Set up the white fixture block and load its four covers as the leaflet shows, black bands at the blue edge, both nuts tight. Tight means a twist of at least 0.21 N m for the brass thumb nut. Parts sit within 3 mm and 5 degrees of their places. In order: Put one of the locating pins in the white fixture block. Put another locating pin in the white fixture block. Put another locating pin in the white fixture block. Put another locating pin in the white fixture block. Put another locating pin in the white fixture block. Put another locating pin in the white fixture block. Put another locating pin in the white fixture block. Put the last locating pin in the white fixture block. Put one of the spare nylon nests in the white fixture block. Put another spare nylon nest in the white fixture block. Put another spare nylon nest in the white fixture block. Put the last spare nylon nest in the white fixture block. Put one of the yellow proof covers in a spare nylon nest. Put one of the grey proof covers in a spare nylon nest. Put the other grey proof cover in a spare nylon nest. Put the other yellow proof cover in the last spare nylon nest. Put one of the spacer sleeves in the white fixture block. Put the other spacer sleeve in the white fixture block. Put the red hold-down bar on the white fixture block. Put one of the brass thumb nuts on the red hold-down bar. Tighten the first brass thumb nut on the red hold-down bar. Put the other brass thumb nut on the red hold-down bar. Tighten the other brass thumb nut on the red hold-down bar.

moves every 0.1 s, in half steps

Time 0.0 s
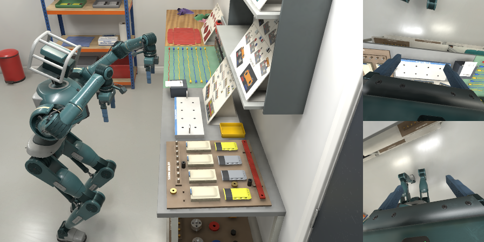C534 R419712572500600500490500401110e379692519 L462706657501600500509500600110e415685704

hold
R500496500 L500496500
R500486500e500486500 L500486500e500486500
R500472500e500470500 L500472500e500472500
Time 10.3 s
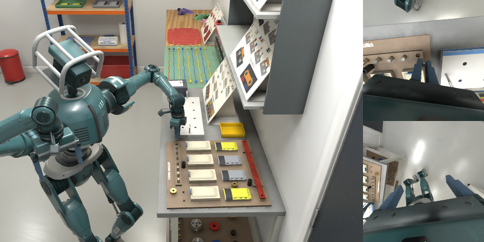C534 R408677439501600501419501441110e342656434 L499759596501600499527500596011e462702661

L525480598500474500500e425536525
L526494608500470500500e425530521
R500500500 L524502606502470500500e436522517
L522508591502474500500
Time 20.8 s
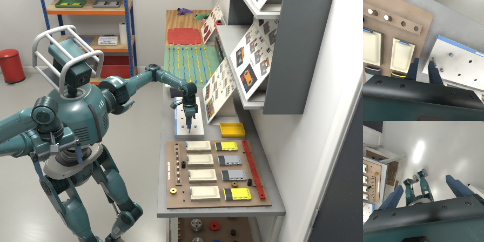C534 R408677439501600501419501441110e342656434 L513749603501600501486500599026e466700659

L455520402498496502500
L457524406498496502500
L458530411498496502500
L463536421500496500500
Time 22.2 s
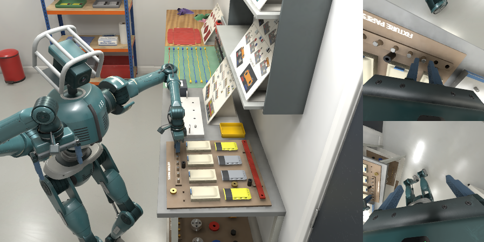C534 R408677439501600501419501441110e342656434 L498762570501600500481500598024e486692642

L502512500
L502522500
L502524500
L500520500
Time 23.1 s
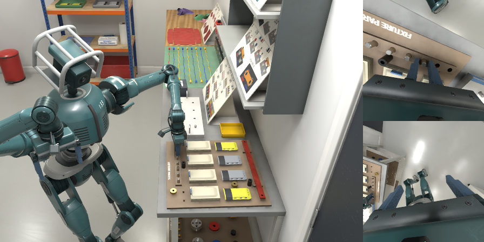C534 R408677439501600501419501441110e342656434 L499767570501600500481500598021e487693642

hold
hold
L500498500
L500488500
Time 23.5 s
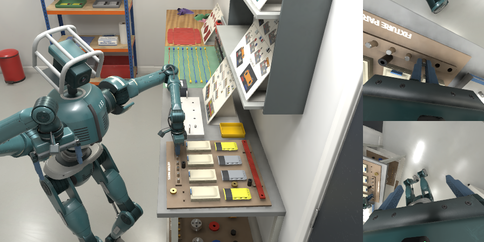C534 R408677439501600501419501441110e342656434 L499767570501600500481500598011e487693642

L500474504
L501460522
L505456545500498500500
L507462573
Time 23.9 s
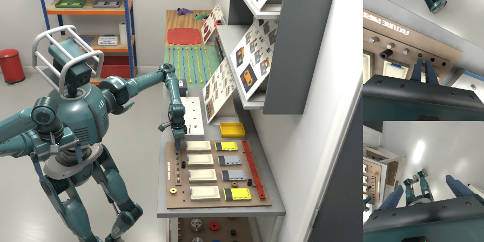C534 R408677439501600501419501441110e342656434 L499760575501600500481500598011e482694647

L509470596500496500500
L509478608
L509486610502496500500e401546555
L511492612
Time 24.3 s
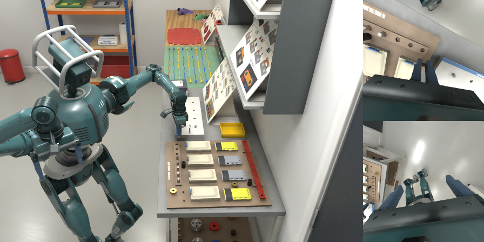C534 R408677439501600501419501441110e342656434 L501755596501600499478501598011e462702661

L511494610502496500500
L511496612502496500500
L511498610502496500500e427520518
L511500610502496500500e438518511
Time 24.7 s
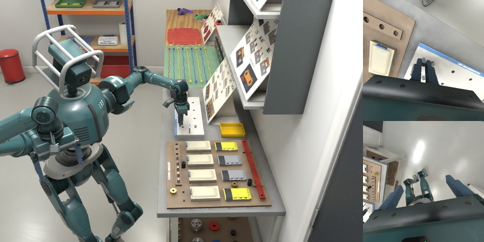C534 R408677439501600501419501441110e341656434 L502754616501600500476500597011e445707666

L512502606e447514508
L510508604502496500500e455510505
L511514598
L509522582500496500500
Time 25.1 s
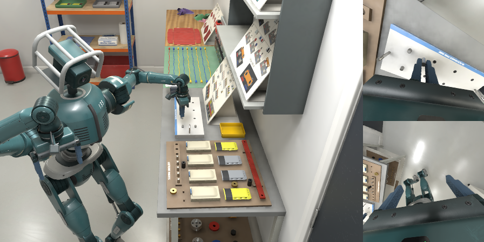C534 R408677439501600501419501441110e341656434 L504756640500600500473500596011e435710667

L507528563
L504528537
L502524514502500498500e494508499
L500514502
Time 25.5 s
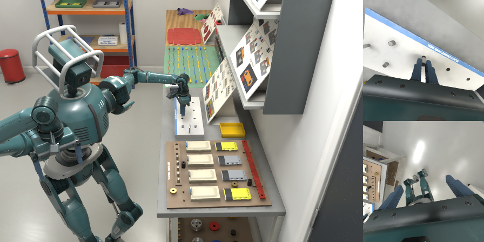C534 R408677439501600501419501441110e341656434 L505761649500600500472500596011e433710667

hold
hold
hold
L502506500
L502512500
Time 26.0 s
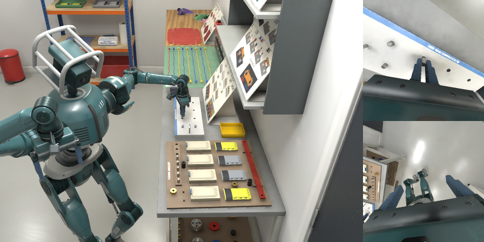C534 R408677439501600501419501441110e342656434 L505762649501600500472500596011e432710667

L500518500
L500522498
L500520500
L500516500
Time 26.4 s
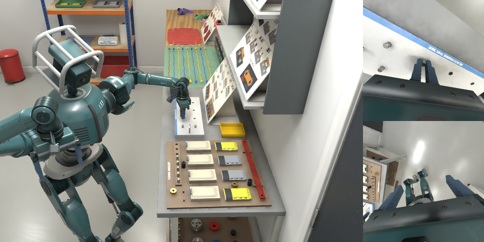C534 R408677439501600501419501441110e342656434 L505766649500600501472500596011e433710667

L500508500
hold
L500502500
hold
L500502500500500500514
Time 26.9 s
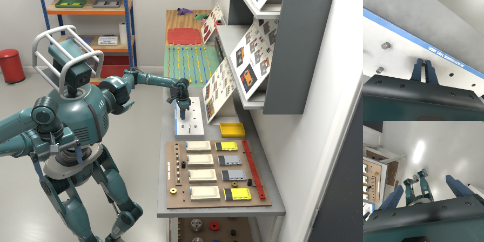C534 R408677439501600501419501441110e342656434 L505767649501600501472500596011e433710667

L500502500500500500511
hold
hold
L500498500
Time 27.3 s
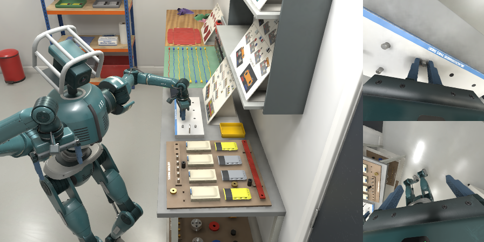C534 R408677439501600501419501441110e342656434 L505768649501600501472500596022e433710667

L500488500
L500478498e498502500
L500472486e504504498
L498474470
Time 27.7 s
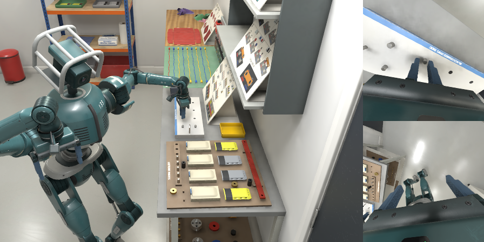C534 R408677439501600501419501441110e342656434 L505763647501600501472500596022e433711667

L495476441
L494482415e526496499
L492488398e541498495
L492492392500500500504e549496494
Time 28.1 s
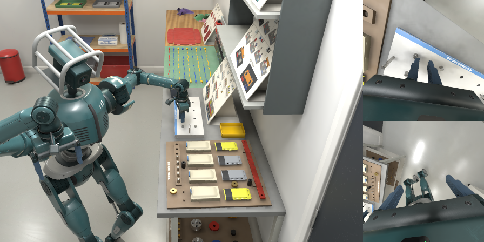C534 R408677439501600501419501441110e342656434 L504760629501600501472499596022e438710667

L491494390e559488491
L491496390498500500497e568484486
L491496390e575480483
L491498390498500502500e586474474
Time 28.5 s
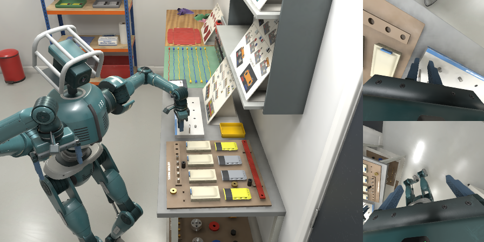C534 R408677439501600501419501441110e342656434 L502759606501600501472500596023e452707664

L491498392e591468466
L491498392
L491500392
L492502394
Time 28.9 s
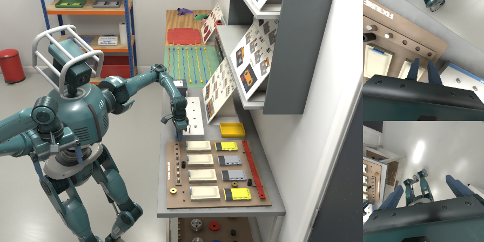C534 R408677439501600501419501441110e341656434 L501759584501600501472500596023e472698655

L492502396
L493506403
L494510415
L496512431
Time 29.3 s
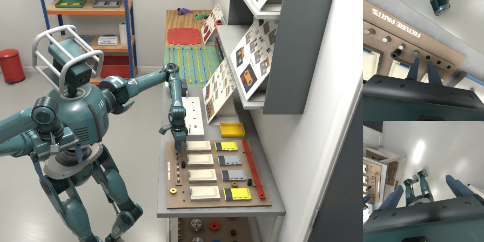C534 R408677439501600501419501441110e341656434 L499760565501600501472499596023e489690639

L497514455
L499514476
L499508490
Le503494494
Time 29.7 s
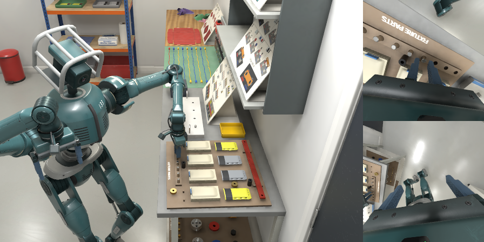C534 R408677439501600501419501441110e341656434 L499762560501600500472500596023e494688632

hold
hold
hold
hold
L500500502
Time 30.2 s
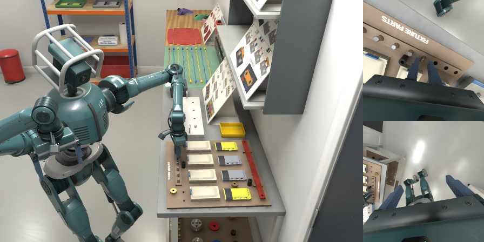C534 R408677439501600501419501441110e341656434 L499762560501600500472500596023e494688632

hold
hold
hold
L500510500
L500522500
